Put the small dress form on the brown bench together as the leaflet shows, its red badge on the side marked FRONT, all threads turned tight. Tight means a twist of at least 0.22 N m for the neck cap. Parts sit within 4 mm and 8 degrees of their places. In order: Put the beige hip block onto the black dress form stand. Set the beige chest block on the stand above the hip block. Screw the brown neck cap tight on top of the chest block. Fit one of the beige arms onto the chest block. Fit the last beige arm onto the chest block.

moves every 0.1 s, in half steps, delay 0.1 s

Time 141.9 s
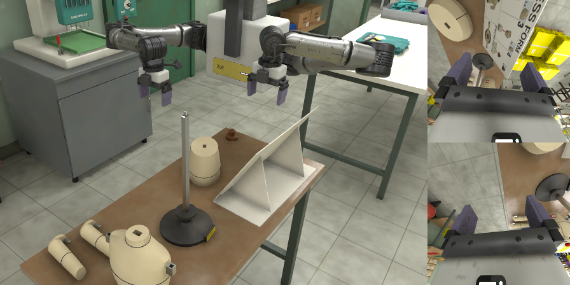C532 R455646551500600500581500441094e413611619 L547629525500600500581500441094e627597531

hold
R500496500 L500496500
R500488500e500488500 L500488500e500488500
R500476500e500474500 L500476500e500474500
R500464500e500464500 L500464500e500462500
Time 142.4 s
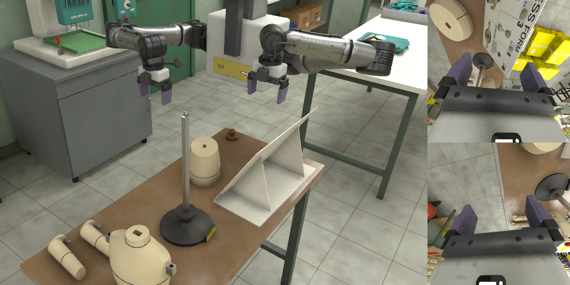C532 R455643551500600500581500441094e413608619 L547627525500600500581500441094e627594531

R500456500e500458500 L500456500e500458500
R500446500e502452500 L500446500e498454500
R500450500e502454500 L500450500e498456500
R500458500e500458500 L500458498e500460500
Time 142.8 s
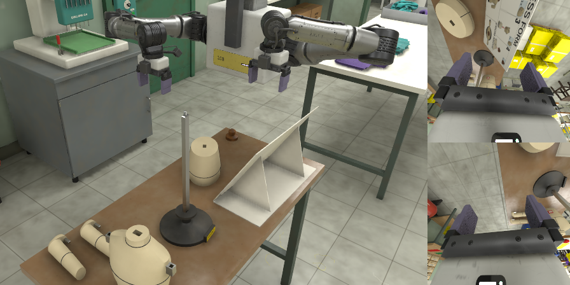C532 R455632551500600500581500441094e413599619 L546616525500600500581500441094e627585531

R500462500e500460500 L500462500e500460500
R500460500e500460500 L500460500e500460500
R500462500e500462500 L500462500e500460500
R500462500e500462500 L500462500e500460500
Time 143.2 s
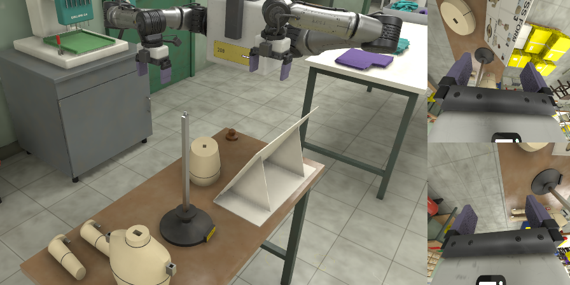C532 R455625551500600500581500441094e413592619 L546608525500600500581500441094e627578531

R500462500e500462500 L500462500e500462500
R500462500e500462500 L500462500e500462500
R500462500e500462500 L500462500e500462500
R500462500e500462500 L500462500e500462500
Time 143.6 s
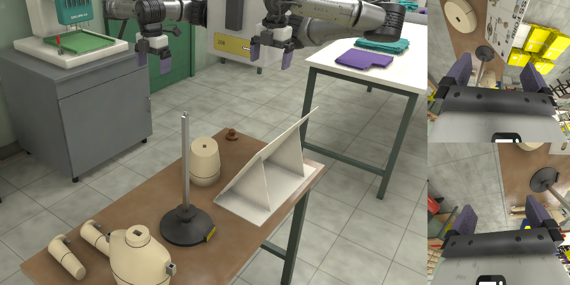C532 R455615551500600500581500441094e413581619 L546599525500600500581500441094e627567531

R500464500e500464500 L500464500e500464500
R500466500e500464500 L500466500e500464500
R500464500e500464500 L500464500e500464500
R500464500e500464500 L500464500e500464500
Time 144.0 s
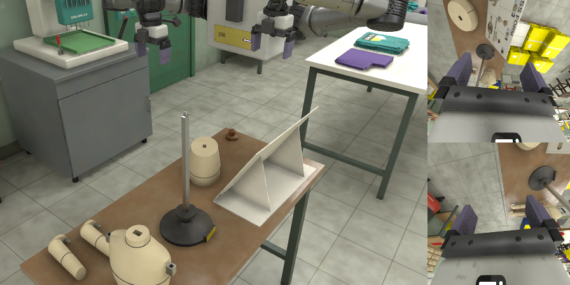C532 R455607551500600500581500441094e413573619 L546591525500600500581500441094e627559531

R500470500e498468500 L500470500e502466500
R500484500e498476500 L500484500e502474498
hold
R500500500
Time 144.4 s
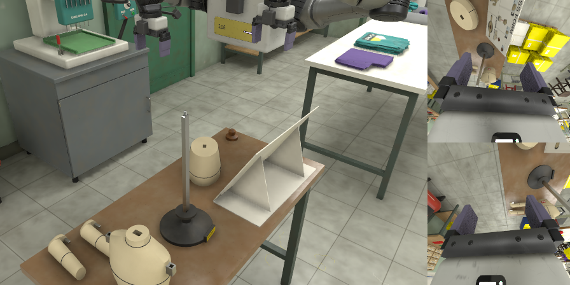C532 R455604550500600500581500441094e413568619 L546587525500600500581500441094e627554531

hold
L500496500
hold
B500500502
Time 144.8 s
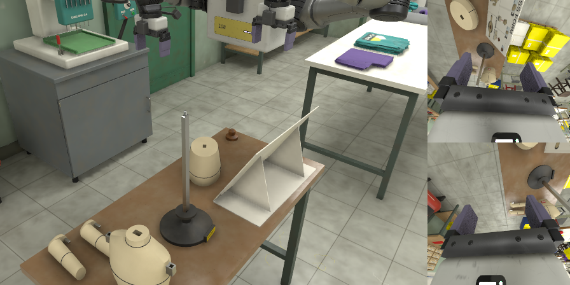C532 R455603550500600500581500441094e413569619 L547587525500600500581500441094e627554531

B498500510
B496500524
B493500538
B491500550
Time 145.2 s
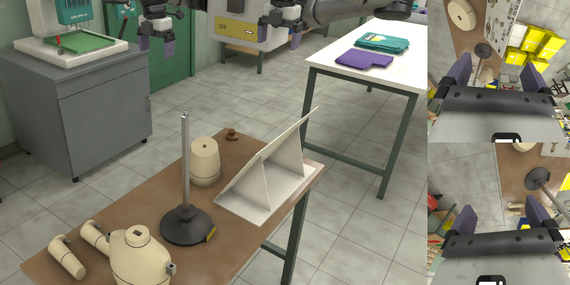C532 R463603546500600500585500447094e416568612 L556587527500600500584500447094e635554538

B490501560
B489501567
B488502572
B487503574
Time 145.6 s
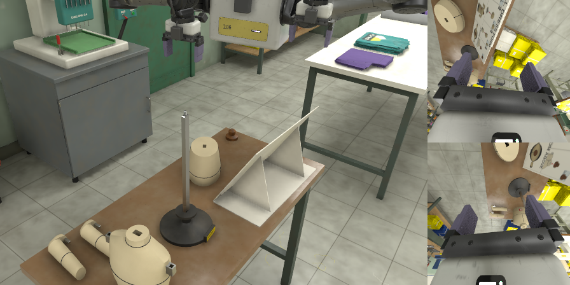C532 R484603538500600500592500462094e425568598 L579587535500600500592500462094e653554556

B487503573
B489504569
B491504562
B492504553
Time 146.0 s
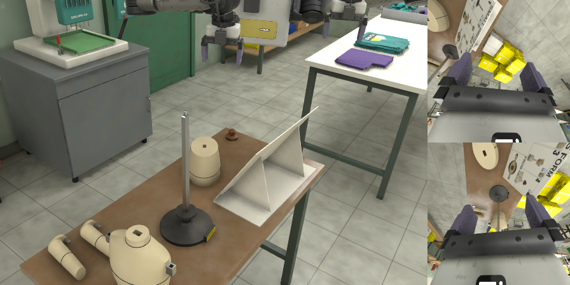C532 R517603533500600500599500485094e448568574 L610587552500600500599500485094e679554594

B493503541
B495502529
B498502515
hold
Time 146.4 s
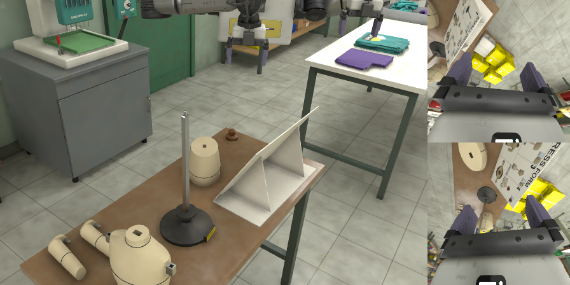C532 R531604533500600500600500494094e458568567 L621587561500600500600500494094e686554608

hold
hold
hold
hold
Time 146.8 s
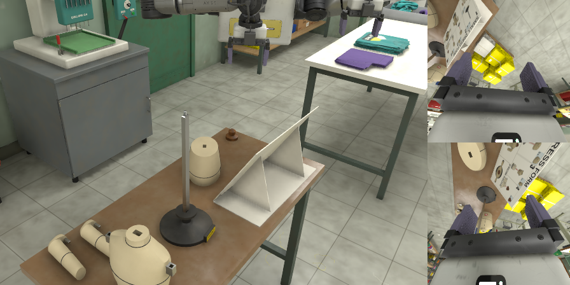C532 R530603532500600500600500494094e458568568 L621587560500600500600500494094e686554608

hold
R496502502500498500500 L496504499
R475516512498490499500 L477520499499506502500
R449530524496480495500 L453540498497514505500
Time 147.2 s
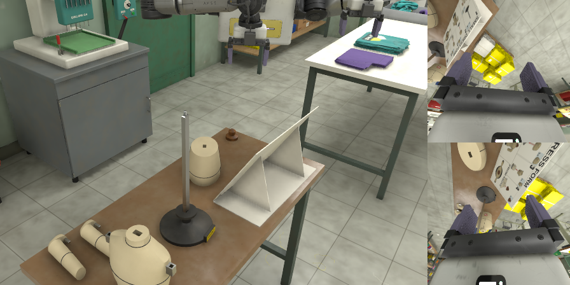C532 R529605533500600500600500497094e455569568 L619588560500600500600500492094e685554607

R426542535494470494500 L432558501494520506500
R418550541494466494500 L422568499494522506500
R419554540494464494500 L420570498496522507500e464498445
R421554536493464493500 L420570498496522507500e459500442
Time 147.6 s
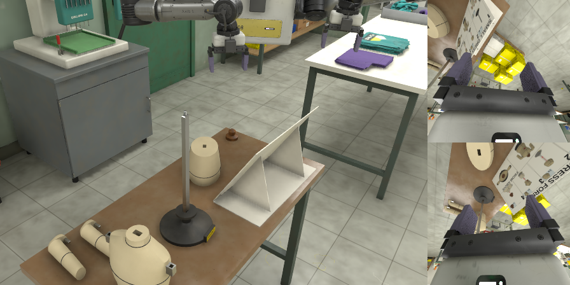C532 R512615541506600496598495521094e435578578 L603602559495600496597504476094e679554597

R425554534493464493500 L420570498493524507500e456506440
R430556530494462494500 L420572498493526507500e448510437
R437556526494462494500 L421572496493526507500
R441558524494464494500 L422572494493526507500
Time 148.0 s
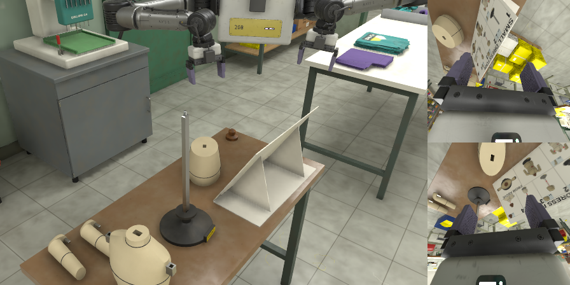C532 R496627548513599493587492548094e419586592 L586618559489599493591507458094e668556583

R445560521493464493500 L421572496493526507500
R450560517493464493500 L423572497493526507500
R456560512493464493500e468518548 L424574495493528507500
R461560508494464494500 L425574494493528507500e435540450
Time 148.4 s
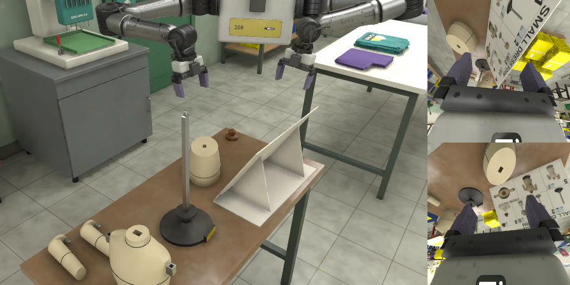C532 R485640552520598493570491571094e410592604 L569634558483598491580509440094e654565570

R465562506494462494500 L425574494493530507500e434542454
R470564502493462493500 L425574494491530506500e429550458
R474566500493464493500 L427576495491530506500e431554464
R479566496493464493500 L428578493493532507500e433558470
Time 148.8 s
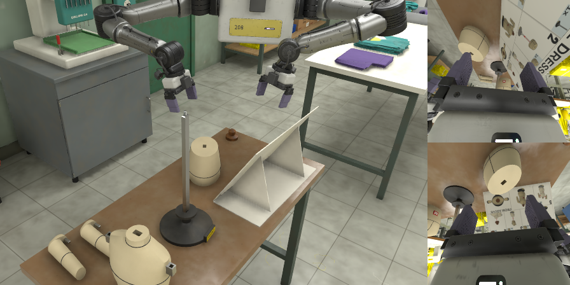C532 R479655553527596495547491588094e407596610 L552651557476597490564508423094e639575560

R486566493493464493500 L429578491491532506500e433558475
R491568489493462493500e502518501 L429578491490534508500e431556481
R495568485493462493500e512528489 L430576494490534508500
R499570480493464493500 L431578493491534506500
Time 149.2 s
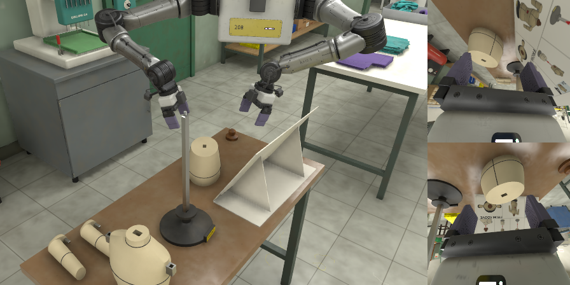C532 R476669550534594498520494598094e409602609 L536668556468594492542506409094e624587556

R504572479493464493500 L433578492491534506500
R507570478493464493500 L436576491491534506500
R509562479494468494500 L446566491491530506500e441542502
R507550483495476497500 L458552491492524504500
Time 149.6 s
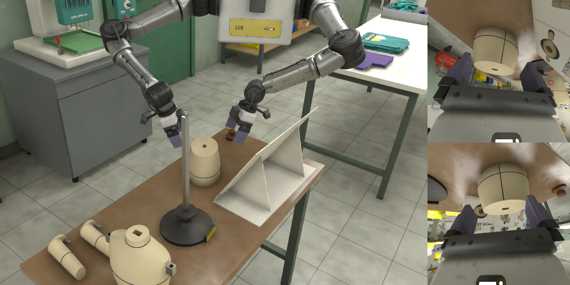C532 R477683546538592503497498600094e413608606 L524683555463593495520503402094e613597555

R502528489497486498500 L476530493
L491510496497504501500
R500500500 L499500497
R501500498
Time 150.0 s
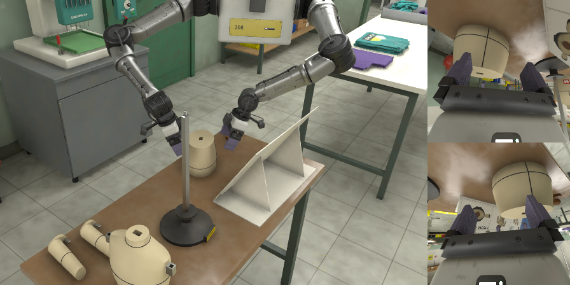C532 R478688545539592505488500599094e416612603 L519688554461592495512500401094e606602556

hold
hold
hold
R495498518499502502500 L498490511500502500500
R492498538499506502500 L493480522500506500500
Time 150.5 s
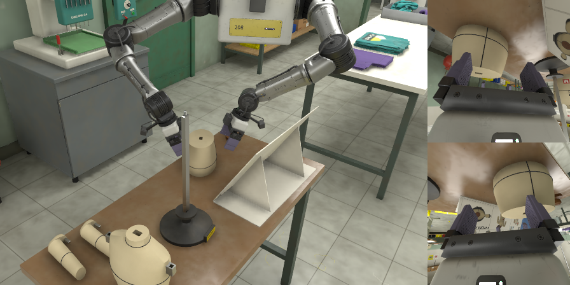C532 R478688545539592505488500599094e415612604 L519688554461592495512500401094e606601556

R487502556500510500500 L489486536500510500500
R485502562501510498500 L486498543500510500500
R485500555500508500500 L489510538500508500500
R490500541500506500500 L492516526501506498500
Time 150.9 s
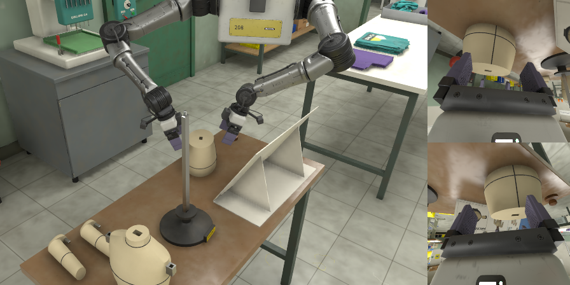C532 R475688557539592502495500600094e409610613 L517686562461592498505500400094e604602556

R495500523500504500500 L497514512501504498500
L499506502500502500500
hold
L500500500
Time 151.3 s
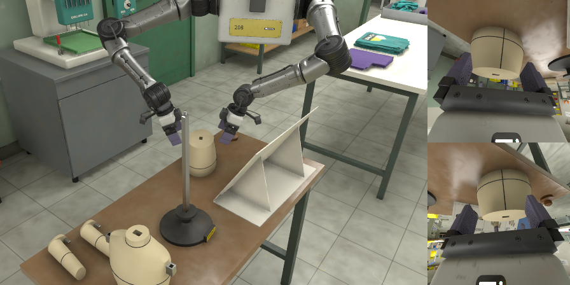C532 R474688561539592501497501600094e408610616 L516688565461592499503500400094e603603556

hold
hold
hold
R501524503 L500522500e493510503
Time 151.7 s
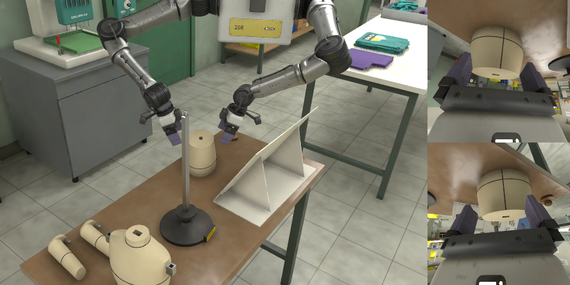C532 R474688561539592501497500600094e408610616 L516688565461592499503500400094e603603556

R501550503 L500548500e490528508
R501570503 L502570501e487546513
R501578503 L502580501
R499580502e524538485 L500580500
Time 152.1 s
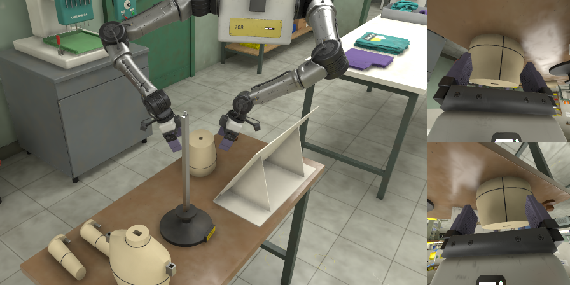C532 R474700561539592501497500600094e411616614 L516700565461592499503500400094e600612559

R500574500500502500500e524534485 L500574500
R504552501 L496552499
R509530501 L491528499
R514512500 L485512497
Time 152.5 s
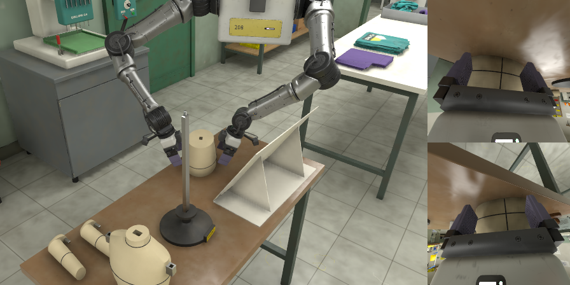C532 R475713561539592501498500600094e415622611 L515713565461592499503500400094e597620562

R517502499 L482504498
R516498501 L482500498
R515500503 L484500499
hold
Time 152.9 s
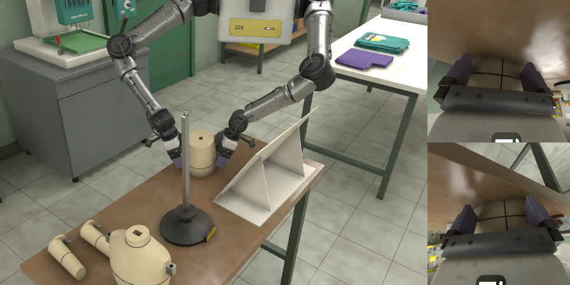C532 R477714562539592501498500600094e416623611 L512714564461592499503500400094e594621563

R514496500 L487496501
R514486500 L487484501
R514470500 L487468501
R513446499 L488446499e501462484
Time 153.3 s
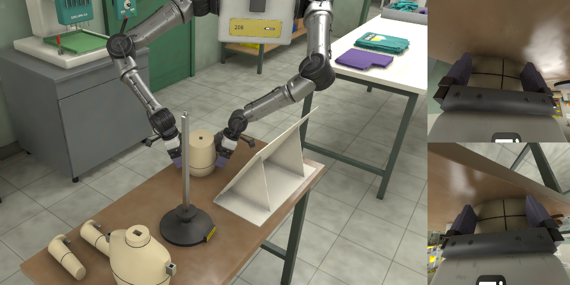C532 R477713562538592501498500600094e415621611 L513713564462592499503500400094e595619562

R513426499 L488426499e504448479
R513408499 L487408498e510436478
R514396500 L488394499e514428478
R514392500 L488390499e510424481
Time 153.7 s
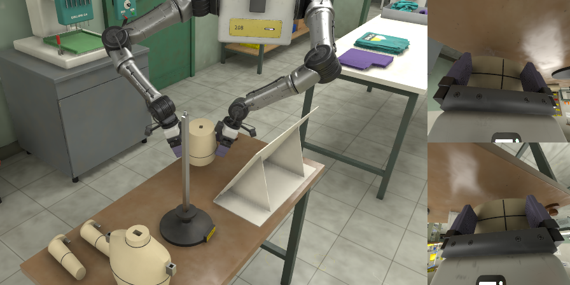C532 R477699562538593500498500600094e411615613 L512699564461592499503500400094e597610558

R514392500 L488390499e508424484
R513392502 L487392501e506422487
R513392502 L487390501
R513392502 L489390502
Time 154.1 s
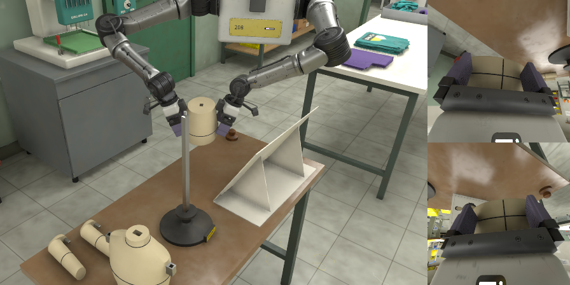C532 R477673562538592500498500600094e405603617 L512673564462592498503500400094e601590554

R513390502e491456503 L490390501
R513392502 L488390499
R513394502 L488392499e509428504
R513408502 L489406502e504442505
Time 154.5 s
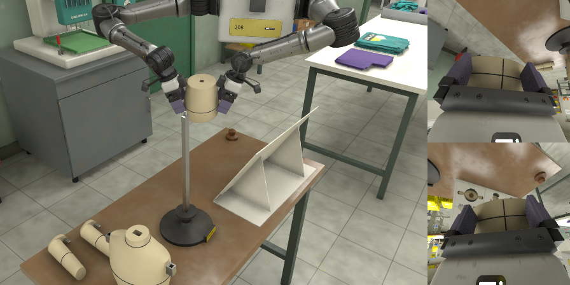C532 R477650562538592501498500600094e403594619 L512650564462592498503500400094e605574554

R513428502 L490426501e504458505
R513458502 L488456499e498476503
R513484502 Le494492501
L489494502
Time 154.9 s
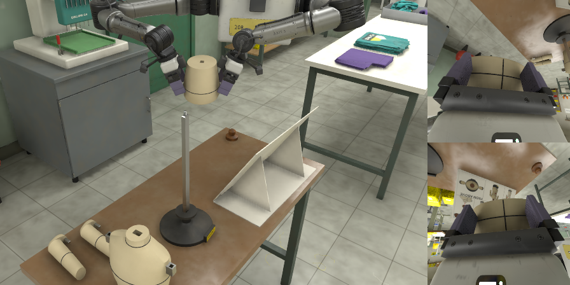C532 R477638561538592501498500600094e402590619 L512638564462592499503500400094e607568555

hold
hold
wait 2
B501499499
B503498498
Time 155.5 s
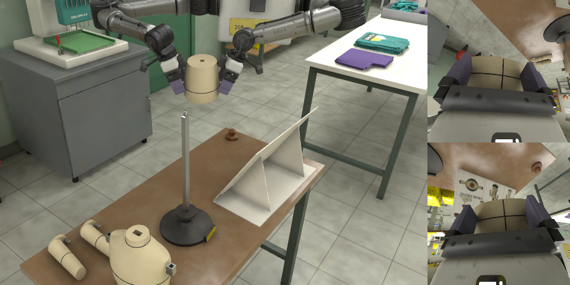C532 R477637562538592501498500600094e402590619 L512637564462592499503500400094e606568555

B504497497
B505497496
L487498501 B506497495
B507495494
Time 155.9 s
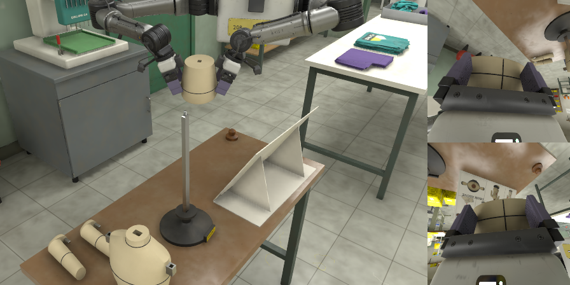C532 R475637560538592500499500600094e400590619 L510637562462592499501500400094e604568552

B508495494
B509495494
B509495494
B508495493
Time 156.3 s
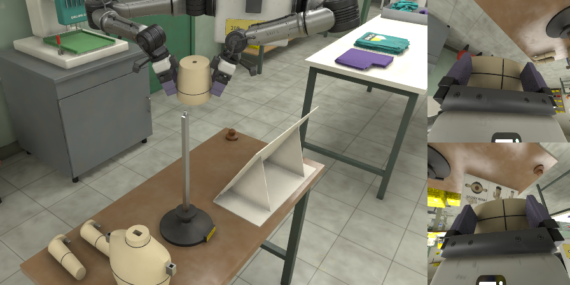C532 R470637558538592500501500600094e397590618 L505637559462592500500500400094e599568548

B508495493
B508495494
B507495495
B506496496
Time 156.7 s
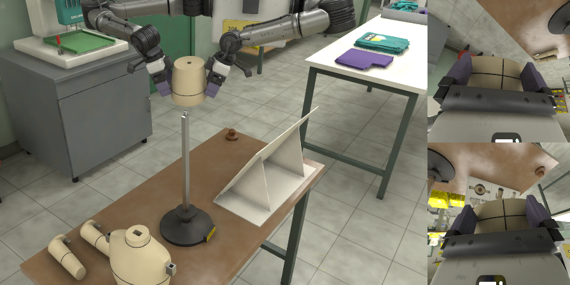C532 R466637556538592499503500600094e394590618 L501637557462592501498500400094e595568543

B506498496
B504498497
B502498498
hold
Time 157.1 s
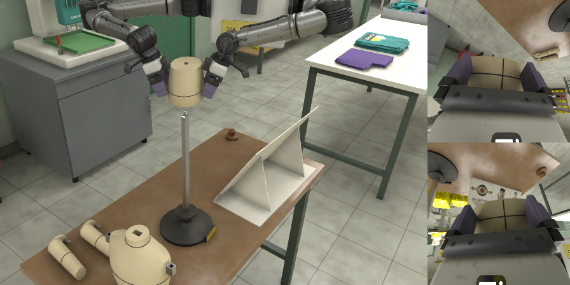C532 R464637555538592499504500600094e392590617 L499637556462592501497500400094e592568541

B501500499
B502499499
B503498498
B504497497
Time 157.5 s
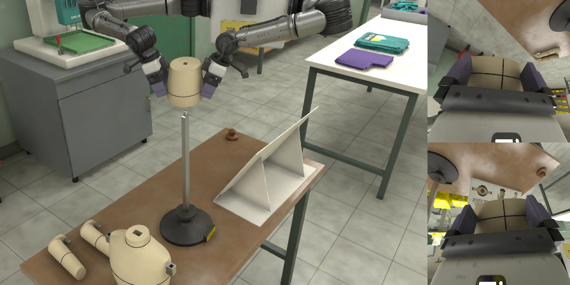C532 R463637555538592498504500600094e391590617 L498637555462592501496500400094e592568540

B506497496
B507497495
B507496494
B508495494
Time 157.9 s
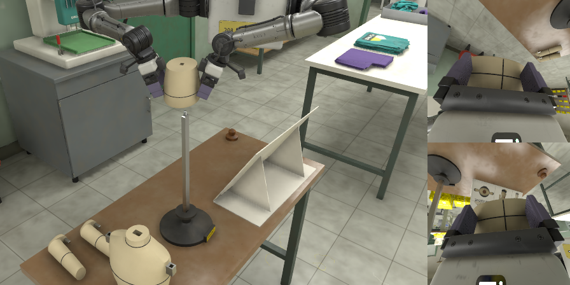C532 R460637553538592498506500600094e389590617 L495637553462592502495500400094e588568537

B509495494
B509496494
B509496493
B509495493
